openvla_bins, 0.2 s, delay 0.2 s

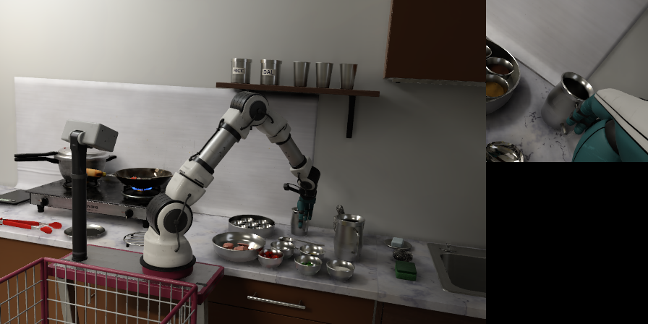R 237 237 1837, -8 97 21, 22 -19 96, 95, tips 15 -10 124, 21 103 125, 4 98 126, -12 103 123. Camera 641, 5 -98 -17

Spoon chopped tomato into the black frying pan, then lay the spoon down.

120 102 116 146 133 108 255 128 128 128 128 128 128 128 128 128 128 128 128
